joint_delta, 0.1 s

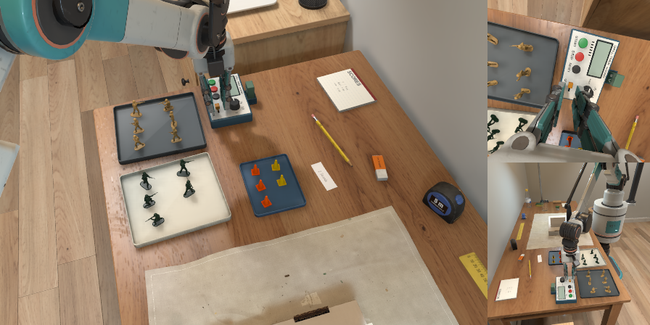R joints 36 65 129 0 90 147, 660 -458 825, 0 0 -100, -6 -100 0, 22. Torso joints 137. Camera -113 -318 1565, 61 -15 -78, -29 -96 -4

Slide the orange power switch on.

R500509506500500500500
